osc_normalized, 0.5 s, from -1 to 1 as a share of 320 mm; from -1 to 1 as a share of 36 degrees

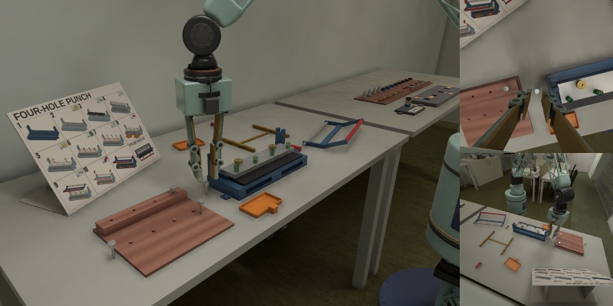R 646 -540 79, 0 0 -100, -92 38 0, 31. Base. Camera 1211 102 486, -66 -65 -39, -70 71 0

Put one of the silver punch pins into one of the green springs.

[-0.002, -0.004, -0.038, -0.001, 0.001, -0.036, 0.65, 0.000, 0.000, 0.000]
